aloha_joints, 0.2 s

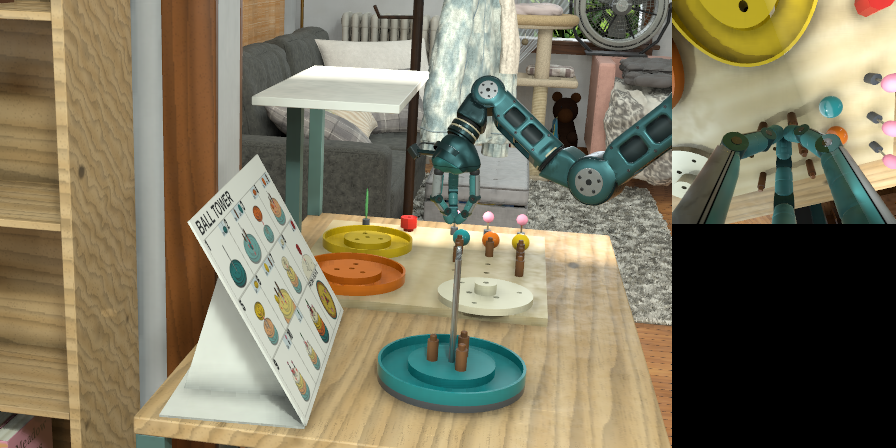R joints 23 37 89 35 -104 133, 557 -134 95, -3 0 -100, -76 -65 2, 1, tips 0 -10 153, 7 4 153, -8 4 153. Torso joints 595. Base. Camera 431 1729 585, 18 -95 -27, -98 -20 3
[0.395, 0.651, 1.558, 0.617, -1.819, 2.328, 0.01, 0.000, -0.010, 0.153, 0.007, 0.004, 0.153, -0.008, 0.004, 0.153, 0.595, 0.000, 0.000, 0.000]

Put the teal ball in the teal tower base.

[0.423, 0.648, 1.545, 0.608, -1.799, 2.330, 0.08, 0.000, -0.014, 0.153, 0.011, 0.007, 0.152, -0.012, 0.006, 0.153, 0.595, 0.000, 0.000, 0.001]
